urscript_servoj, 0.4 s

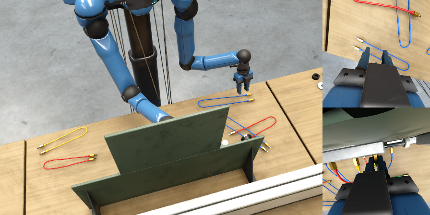R joints -23 30 83 -7 -97 21, 626 -9 184, 31 0 -95, 1 -100 0, 15. L joints 59 -4 122 12 -108 -44, 297 491 133, 26 4 -97, 17 -99 0, 37. Torso joints 833. Base. Camera 1206 -141 1473, -56 10 -82, 24 97 -6
servoj([-0.4072, 0.5309, 1.4508, -0.1240, -1.6922, 0.3639]) # right
rq_move(213) # right
servoj([1.0258, -0.0670, 2.1247, 0.2059, -1.8783, -0.7741]) # left
rq_move(153) # left
set_torso([0.833])
set_base([0.000, 0.000, 0.0000])

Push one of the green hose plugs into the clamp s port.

servoj([-0.4114, 0.5165, 1.4807, -0.1241, -1.7098, 0.3664]) # right
rq_move(255) # right
servoj([1.0307, -0.0695, 2.1291, 0.2084, -1.8798, -0.7777]) # left
set_base([0.000, 0.000, -0.0001])
